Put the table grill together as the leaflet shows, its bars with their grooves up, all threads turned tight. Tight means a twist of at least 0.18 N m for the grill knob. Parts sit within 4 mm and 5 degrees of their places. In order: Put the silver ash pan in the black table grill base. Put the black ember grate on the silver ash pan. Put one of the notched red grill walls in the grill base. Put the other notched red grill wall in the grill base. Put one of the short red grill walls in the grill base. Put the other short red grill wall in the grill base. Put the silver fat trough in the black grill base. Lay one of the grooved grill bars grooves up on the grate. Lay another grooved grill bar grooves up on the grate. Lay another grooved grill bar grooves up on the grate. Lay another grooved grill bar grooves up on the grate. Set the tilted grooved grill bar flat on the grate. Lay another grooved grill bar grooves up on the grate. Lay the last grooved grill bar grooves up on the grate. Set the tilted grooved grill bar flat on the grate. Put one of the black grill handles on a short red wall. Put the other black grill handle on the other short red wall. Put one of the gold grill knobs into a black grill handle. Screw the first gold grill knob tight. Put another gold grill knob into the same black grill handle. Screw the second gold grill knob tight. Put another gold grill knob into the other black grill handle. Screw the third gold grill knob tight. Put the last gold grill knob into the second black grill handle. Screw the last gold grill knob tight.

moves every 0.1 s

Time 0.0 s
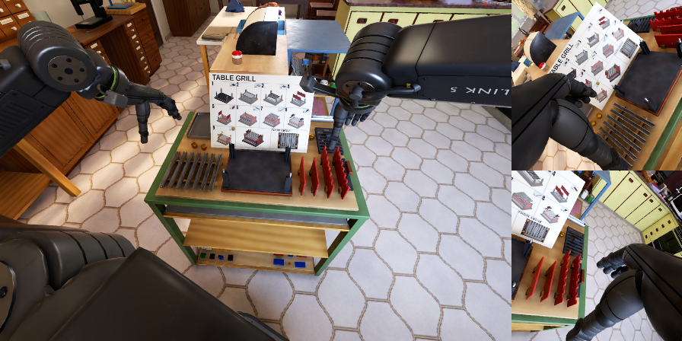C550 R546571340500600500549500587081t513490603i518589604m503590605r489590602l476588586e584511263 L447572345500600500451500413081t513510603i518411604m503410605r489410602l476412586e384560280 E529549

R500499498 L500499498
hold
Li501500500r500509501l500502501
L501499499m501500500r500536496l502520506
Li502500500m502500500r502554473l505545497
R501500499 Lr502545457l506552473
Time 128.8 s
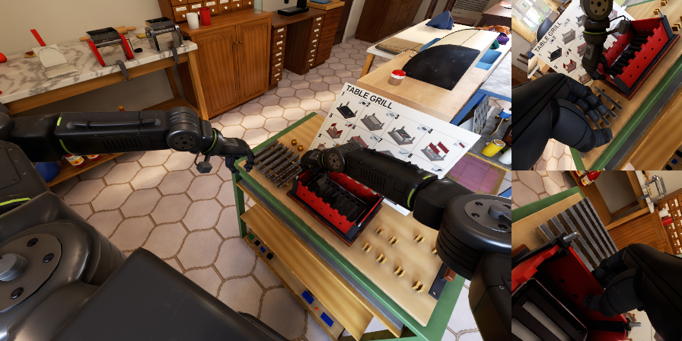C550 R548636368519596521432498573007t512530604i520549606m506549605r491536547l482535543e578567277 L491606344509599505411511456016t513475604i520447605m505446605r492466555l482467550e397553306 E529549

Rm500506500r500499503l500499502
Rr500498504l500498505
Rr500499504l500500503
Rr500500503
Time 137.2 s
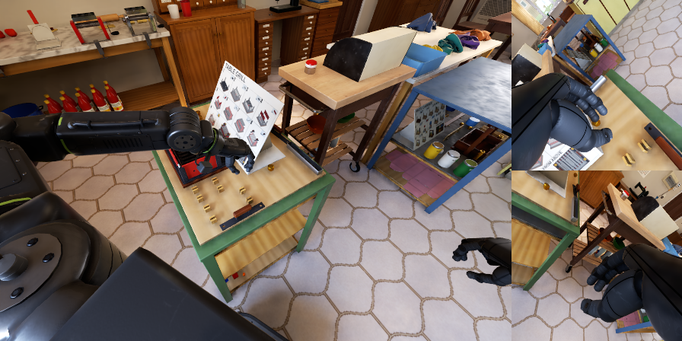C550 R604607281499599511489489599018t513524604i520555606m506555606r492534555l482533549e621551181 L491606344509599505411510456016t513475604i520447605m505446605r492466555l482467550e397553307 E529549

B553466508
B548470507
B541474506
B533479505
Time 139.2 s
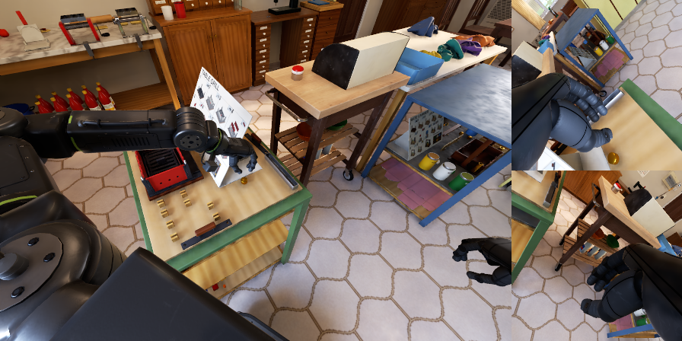C549 R604606281499599511489489599018t513524604i520555606m506555606r492534555l482533549e622552182 L494609348507600505411508455015t513475604i520447605m505447605r492466555l482467550e401554312 E529549

L536535539501497511500t500497500i499501500m500501500
L539537541501497512500t501492498i499504499m500504499r500500498l500500499
L539538541501497512500t501485495i499508498m500507497l501500498e564512538
L539537541502496512500t500501500i500499500m500500501r500500501l500499500e566512532
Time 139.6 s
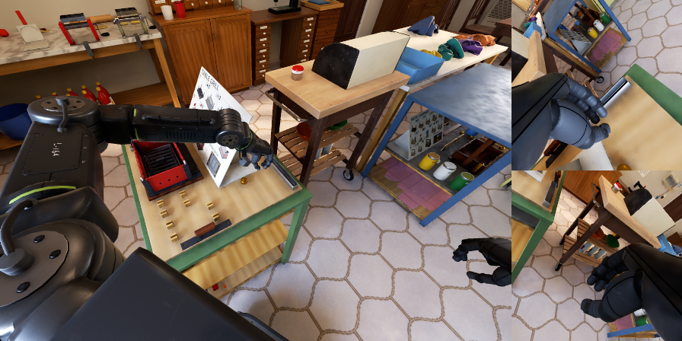C550 R604606281499599511489489599018t513524604i520555606m506555606r492534555l482533549e621552181 L506622361492600504412495452003t514467602i519451604m505451604r492466554l482467549e420558326 E529549

L538537542503496512500t499507502l500500501e569514526
L538538542503496512500i501495502e573516520
L538537542502497512500m500498500e576519513
L536534539502497511500e576520506
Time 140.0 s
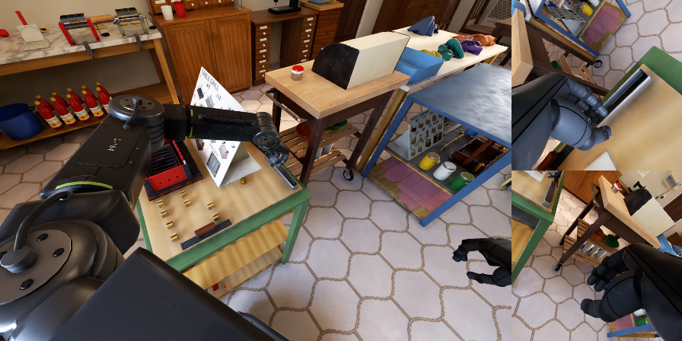C550 R604606281499599511489489599018t513524604i520555606m506555606r492534555l482533549e621552181 L519635377477597504416483449012t513473604i520448606m505448605r492466556l482467550e445563334 E529549

L531530533502497509500e569520499
L520519521502498506500
L509509510
hold
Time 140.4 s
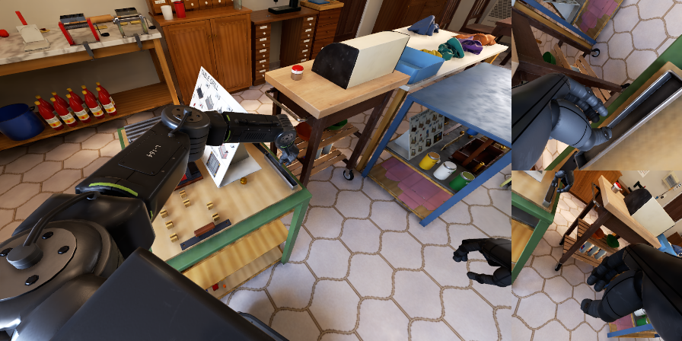C550 R604607281499599511489489599018t513524604i520555606m506555606r492534555l482533549e620552181 L527643385468595504419475446013t513473604i520448606m505448605r492466556l482467550e463568334 E529549

hold
hold
L499505500501500499500
L498511500
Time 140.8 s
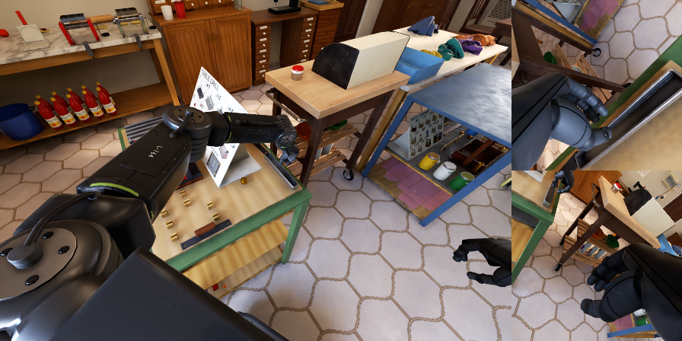C550 R604606281499599511489489599018t513524604i520555606m506555606r492534555l482533549e621552181 L527644386469595505419476446013t513474604i520448606m505448605r492466556l482467550e463568334 E529549

L498515500
L498515500
L498513499
L498510499
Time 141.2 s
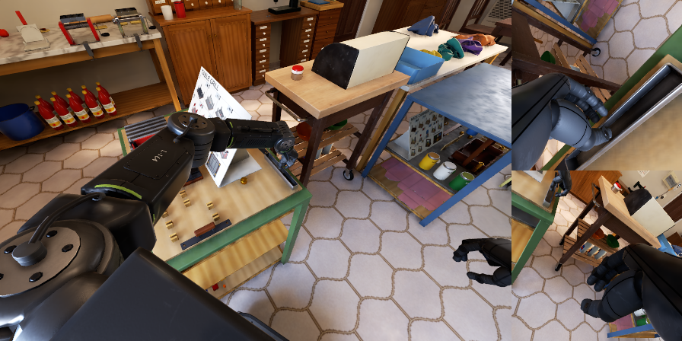C550 R604606281499599511489489599018t513524604i520555606m506555606r492534555l482533549e621552181 L527649386469595505419477446013t513474604i520448606m505448605r492466556l482467550e465572333 E529549

L499507499
hold
L499502499
hold
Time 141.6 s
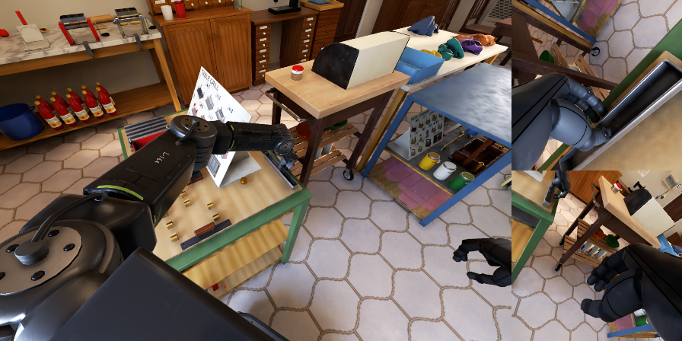C550 R604606281499599511489489599018t513524604i520555606m506555606r492534555l482533549e621552181 L527651386469595505419477446013t513474604i520448606m505448605r492466556l482467550e465573333 E529549

hold
hold
Lt500498500i500504499m500502500
Lt500496500i500506499m500504500
Li500506500
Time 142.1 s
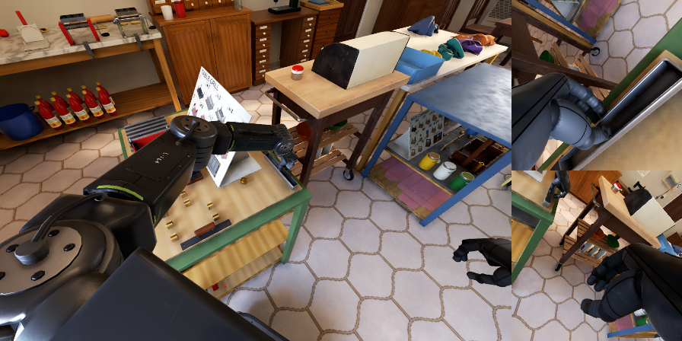C550 R604606281499599511489489599018t513524604i520555606m506555606r492534555l482533549e621552181 L527652386469595505419477446007t513471604i520452605m505450605r492466556l482467550e465573333 E529549

Lt500497500i500504500m500505500
Lt500497500i500505500m500505500
Lt500497500i500505500m500505500
Lt500496500i500501500m500505500
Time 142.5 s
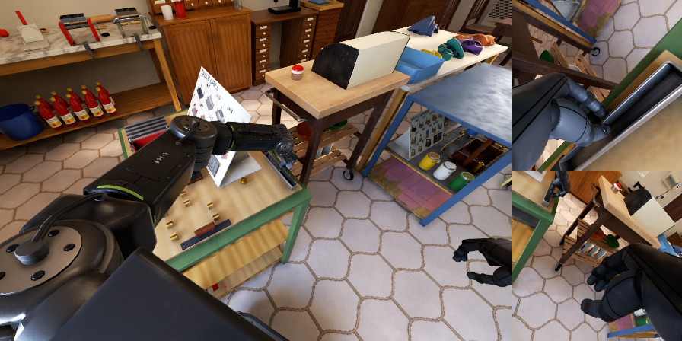C550 R604606281499599511489489599018t513524604i520555606m506555606r492534555l482533549e621552181 L527651386469595505419477446001t513469605i521456606m505455606r492466556l482467550e465573333 E529549

Lt500497499i499502499m500501499r500500499
Lt501492497i498504498m499502498r500500498l500500498
Lt501489496i499503498m499503498l501500498
Li499502498r500500498
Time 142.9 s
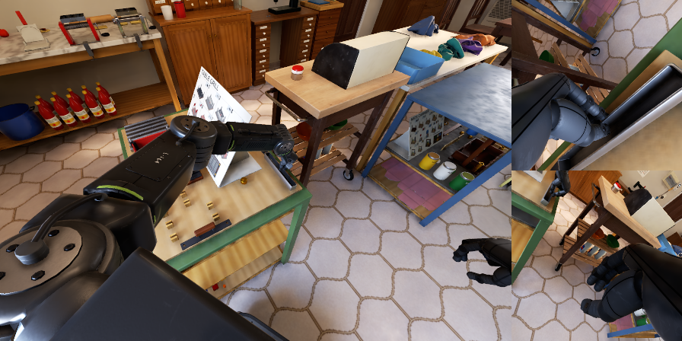C550 R604606281499599511489489599018t513524604i520555606m506555606r492534555l482533549e621552181 L527652386469595505419477446000t512469604i519458605m505456605r492466554l482467548e465573333 E529549

Lt502488496i499504498m500505498r500500498l501499498
L499498499r500500498
L499497499r500500498l500500498
L499495499
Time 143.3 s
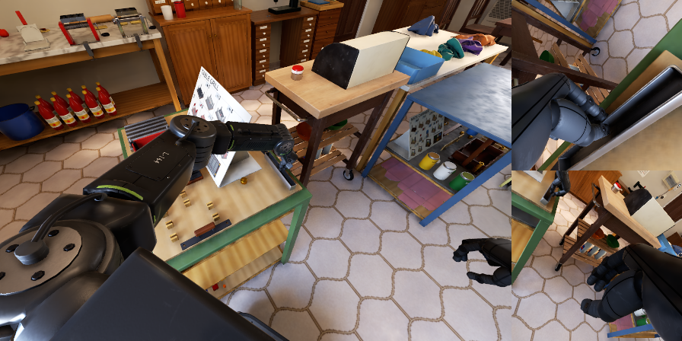C550 R604606281499599511489489599018t513524604i520555606m506555606r492534555l482533549e621552181 L527651386469595505419477446000t512469604i519458605m505457605r492466552l482467546e465573333 E529549

L499492499r500500498l500500498
L499488499
L499478499
L499467500r500500498l500499498
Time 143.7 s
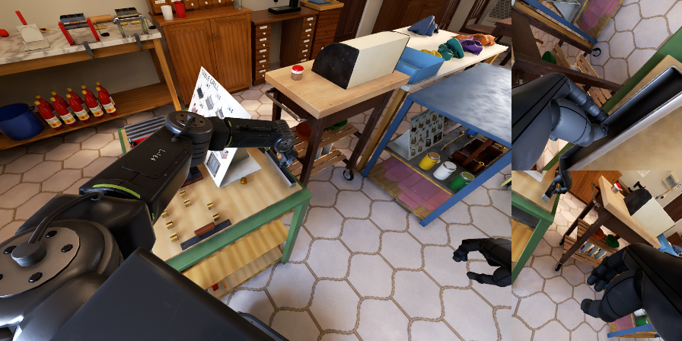C550 R604606281499599511489489599018t513524604i520555606m506555606r492534555l482533549e621552181 L526646386469595506419477446000t512469604i519458605m505457605r492466550l482466545e464571333 E529549

L499458499e490476506
L499455499
L499454499r500499499l500499499
L499454499
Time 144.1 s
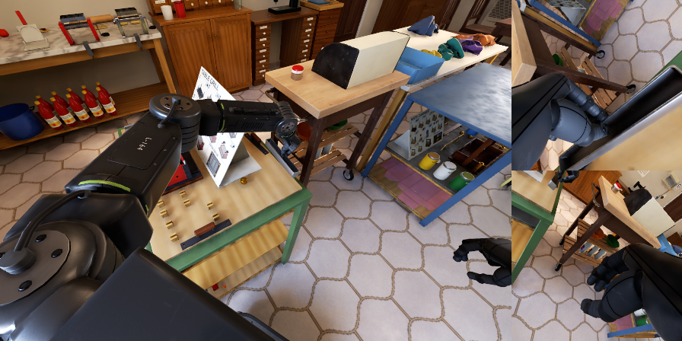C550 R604606281499599511489489599018t513524604i520555606m506555606r492534555l482533549e621552181 L527631386469595506419477446000t512469604i519458605m505457605r492466548l482465543e459562335 E529549

L499454499
L499454499
L498454499i500503499r500499499
L499454499e497477501
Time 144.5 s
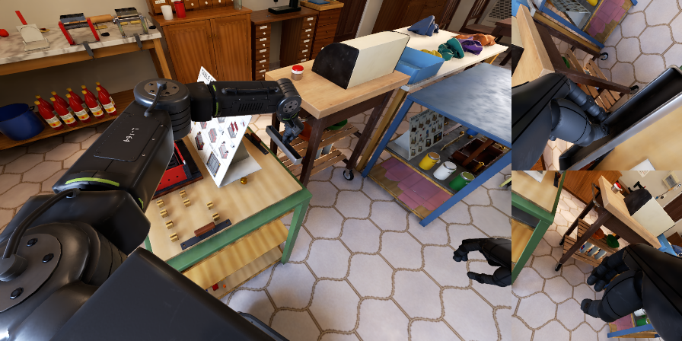C550 R604606281499599511489489599018t513524604i520555606m506555606r492534555l482533549e621552181 L527614386470595506419477446000t512469604i520458605m505456605r492465547l482465543e456555336 E529549

L499454499
L499454499
L499454499
L498454499
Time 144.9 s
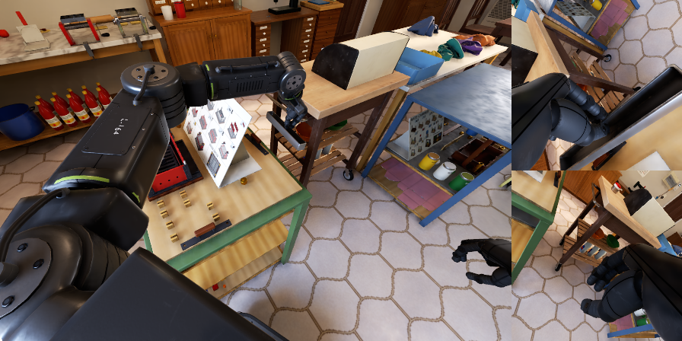C550 R604607281499599511489489599018t513524604i520555606m506555606r492534555l482533549e621552181 L527599386469595506419477446000t512469604i520458605m505456605r492464547l482465543e455548336 E529549

L497453500
L492454500
L478460503e487482497
L461468505e473486496
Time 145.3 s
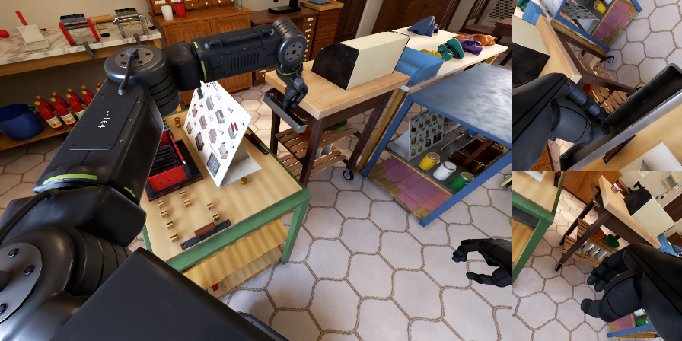C550 R604607281499599511489489599018t513524604i520555606m506555606r492534555l482533549e621551181 L522584386469595506419477446000t512469604i520458605m505456605r492464547l482465543e453541335 E529549

L444478509500499500500e460492494
L435487510e455499493
L431493511e453503490
L431495512e454504487
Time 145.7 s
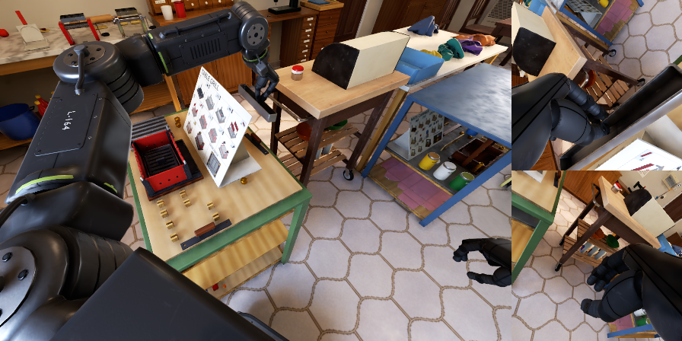C550 R604606281499599511489489599018t513524604i520555606m506555606r492534555l482533549e621552181 L501579390470595506419478445000t512469604i520458605m505456605r492464547l482465543e437540332 E529549

L431495512
L432494511
L432494511
L432494511
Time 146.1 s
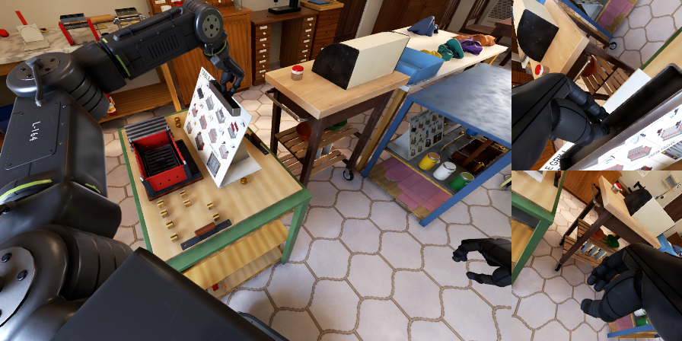C550 R604607281499599511489489599018t513524604i520555606m506555606r492534555l482533549e621552181 L476577394470595505419477445000t512469604i520458605m505456605r492464547l482465543e423542327 E529549

L432494511
L432494511
L432494510
L433495510
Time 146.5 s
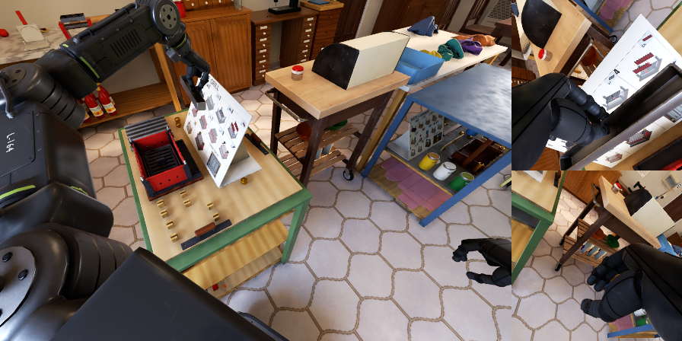C550 R604607281499599511489489599018t513524604i520555606m506555606r492534555l482533549e621552181 L453576398470595505419478446000t512469604i520458605m505456605r492464547l482465543e413544322 E529549

L435499510e488500492
L440506510e491501493
L456519507e492504493
L474532503
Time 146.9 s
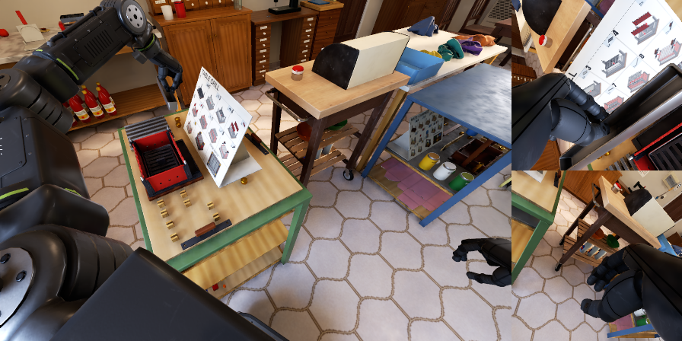C550 R604606281499599511489489599018t513524604i520555606m506555606r492534555l482533549e621552181 L433579402470595505419477446000t512469604i520458605m505456605r492464547l482465543e409545319 E529549

L489541501
L497544499
L500544499
L500544498
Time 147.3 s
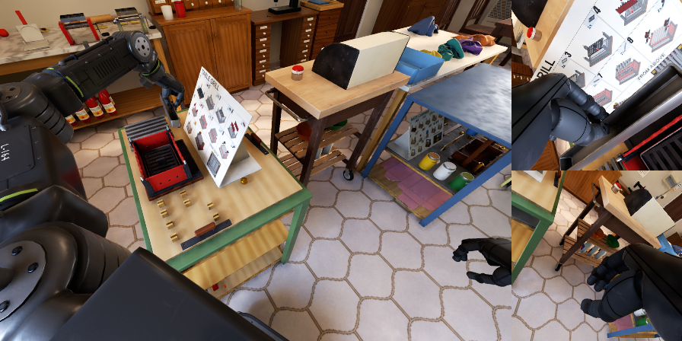C550 R604606281499599511489489599018t513524604i520555606m506555606r492534555l482533549e621552181 L432595402469595505419477446000t512469604i520458605m505456605r492464547l482465543e407549318 E529549

L500543499
L500543498
L500543499
L500544499
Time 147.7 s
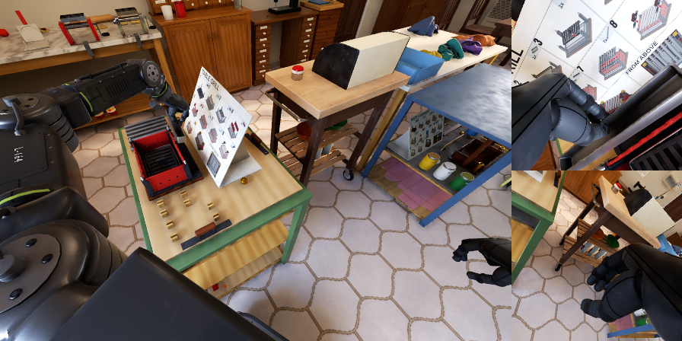C550 R604606281499599511489489599018t513524604i520555606m506555606r492534555l482533549e621552181 L432611402469595505419477445000t512469604i520458605m505456605r492464547l482465543e408553318 E529549

L500544499
L501544498
L501543498e510511508
L500543499t503488496m500504498
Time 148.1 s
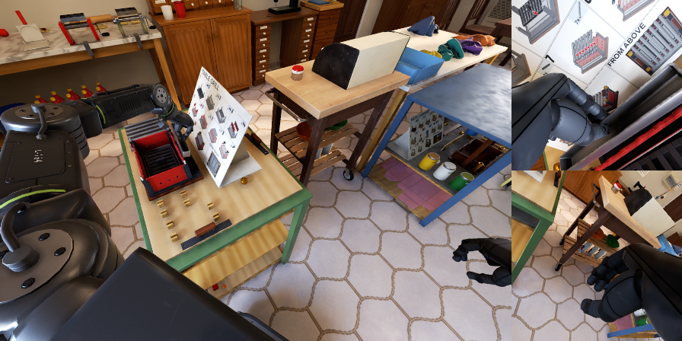C550 R604606281499599511489489599018t513524604i520555606m506555606r492534555l482533549e621552181 L432627402469595505419477446000t512469604i520458605m505456605r492464547l482465543e410558320 E529549

L500542499
L500540499
L500527499
hold
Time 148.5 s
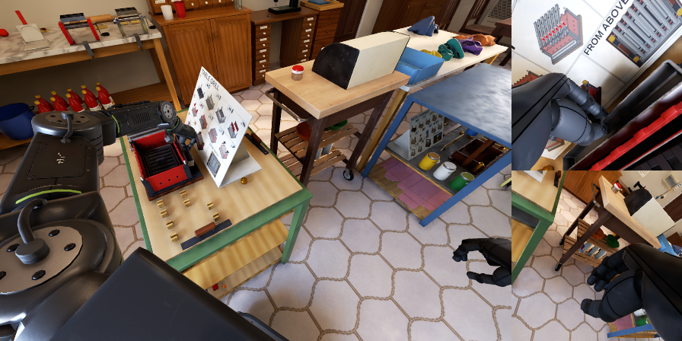C550 R604606281499599511489489599018t513524604i520555606m506555606r492534555l482533549e621552181 L432640402469595505419477445000t513468604i520458606m506456605r492464547l482465543e414563322 E529549

L500502498
hold
hold
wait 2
L501498499
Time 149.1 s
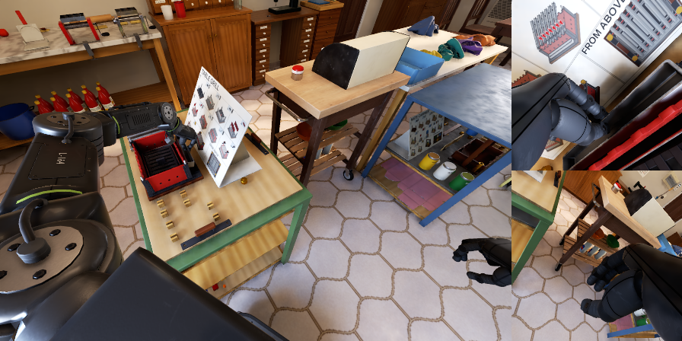C550 R604606281499599511489489599018t513524604i520555606m506555606r492534555l482533549e621552181 L432640402469595505419477445000t513468604i520458606m506456605r492464547l482465543e415563322 E529549

L501497498
hold
hold
hold
L500500498502499499500
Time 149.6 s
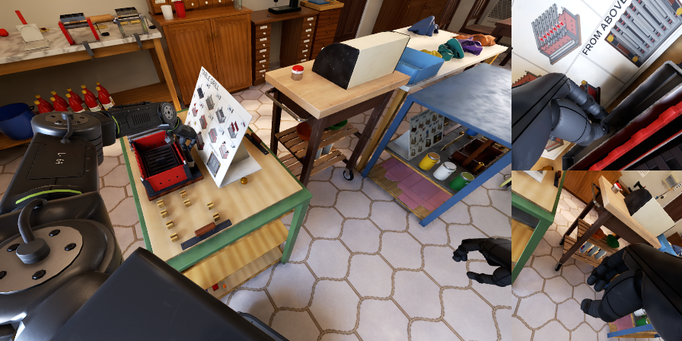C550 R604606281499599511489489599018t513524604i520555606m506555606r492534555l482533549e621552181 L432640402469595505419477445000t513468604i520458606m506456605r492464547l482465543e414563322 E529549

L500500498504498498500
L500501498506497497500
L501501498507497496500
L500501498507497496500
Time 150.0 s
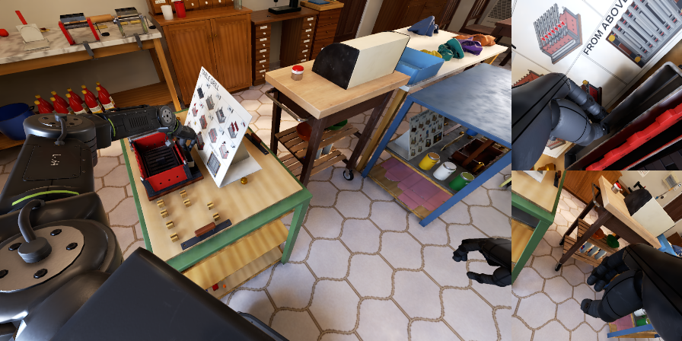C550 R604606281499599511489489599018t513524604i520555606m506555606r492534555l482533549e621552181 L432640402472595510421483442000t512468604i520458606m506455605r492464547l482465543e412563320 E529549

L500501498506498497500
L500503498504498498500t504488496m499506497
L500504498502499499500
L500504498
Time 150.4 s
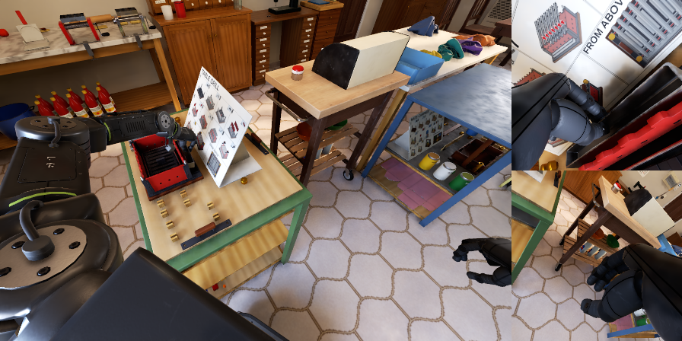C550 R604606281499599511489489599018t513524604i520555606m506555606r492534555l482533549e621552181 L432642402474596515422488439000t512468604i520458606m506455606r492464547l482465543e410563319 E529549

L500503499
hold
L500500499
hold
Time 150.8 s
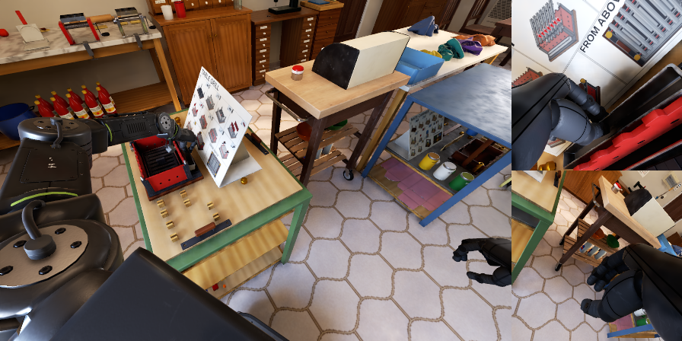C550 R604606281499599511489489599018t513524604i520555606m506555606r492534555l482533549e621552181 L432643402475596515421489439000t513468604i520458606m506455606r492464547l482465543e410564319 E529549

hold
L500499498501498501500
L501499498502497501500
L501499498503496502500
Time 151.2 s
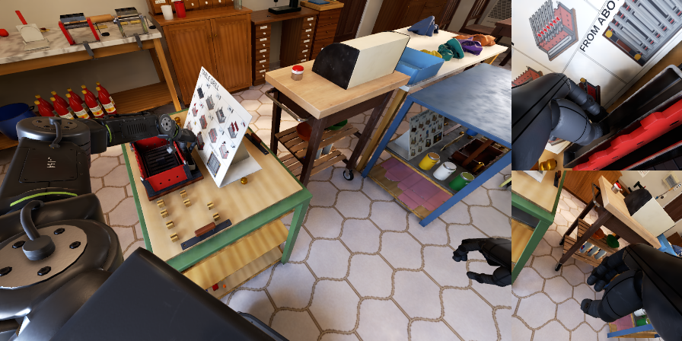C550 R604606281499599511489489599018t513524604i520555606m506555606r492534555l482533549e621552181 L432643402473595515423489437000t513468604i520458606m506455606r492464547l482465543e410564318 E529549

L501499498503496502500
L501499498502497501500
L501499499
Lm498508496
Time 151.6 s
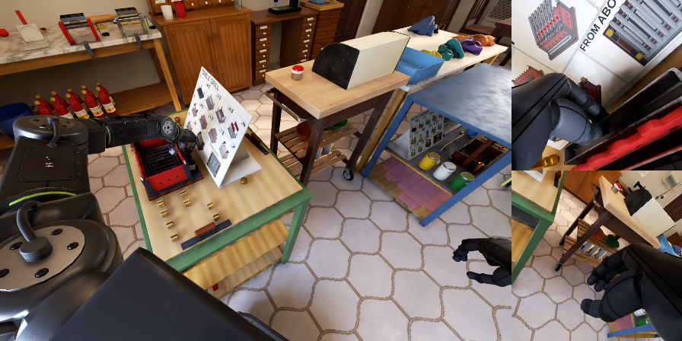C550 R604606281499599511489489599018t513524604i520555606m506555606r492534555l482533549e621552181 L432643402472594517425489435000t512468604i520458605m506455606r492464547l482465543e409563318 E529549

hold
hold
L500499499501500500500t505488496m500507497
L500499499501501500500
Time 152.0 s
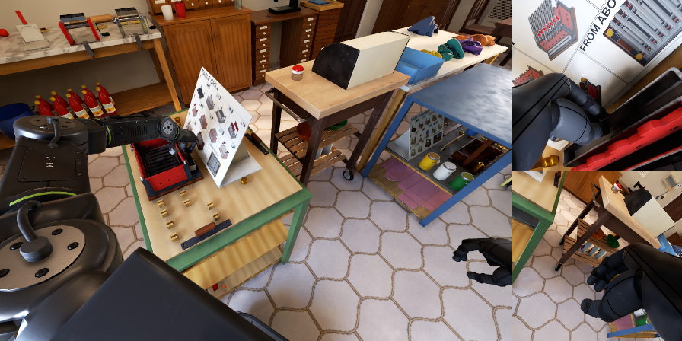C550 R604606281499599511489489599018t513524604i520555606m506555606r492534555l482533549e621552181 L432643402472594517425489435000t512468604i520458605m505455606r492464547l482465543e409563318 E529549

L499498500
L499498500501502500500
hold
L500499499
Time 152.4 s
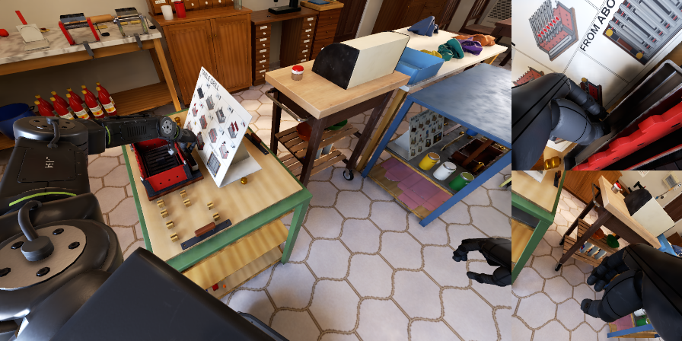C550 R604606281499599511489489599018t513524604i520555606m506555606r492534555l482533549e621552181 L432643403472594518424490436000t513468604i520458606m505456605r492464547l482465543e409563318 E529549

hold
hold
L500499499498501501500
L500498498497502502500
L500498498496502503500
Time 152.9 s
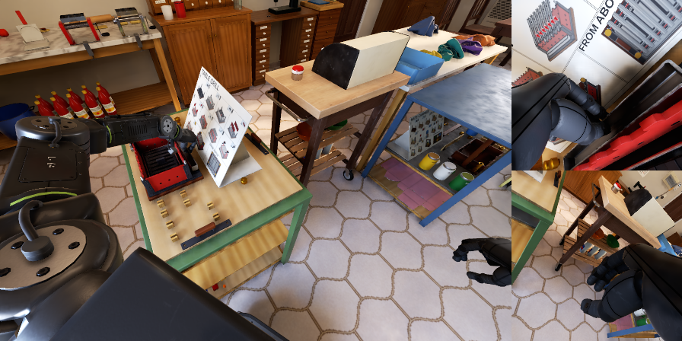C550 R604606281499599511489489599018t513524604i520555606m506555606r492534555l482533549e621552181 L432643402471594517423487438000t513468604i520458606m505456605r492464547l482465543e410563319 E529549

L500499498497502503500
L500501499t502488496
L500502499
L500503499
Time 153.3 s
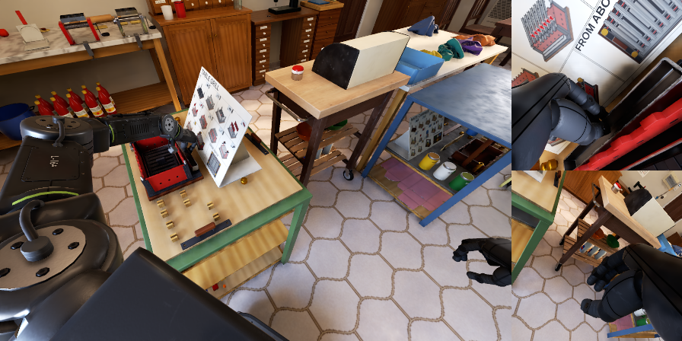C550 R604606281499599511489489599018t513524604i520555606m506555606r492534555l482533549e621552181 L432643402469594515422484439000t513468604i521458606m505456605r492464547l482465543e411564319 E529549

L500503499
L500504499
L501504499500501500500
L501504499
